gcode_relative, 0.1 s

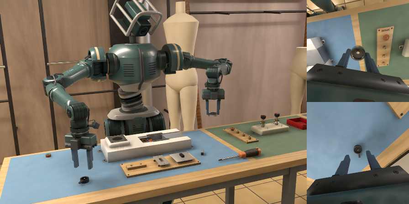R 558 -373 70, 1 1 -100, 62 78 1, 50. L 311 328 131, 0 -1 -100, 38 92 -1, 43. Base. Camera 1665 -469 556, -92 32 -23, 34 94 -3

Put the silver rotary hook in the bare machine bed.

T2 G91 G1 X2.6 Y-13.9 Z-1.5 A0.0 B0.1 C-5.0 S34.3
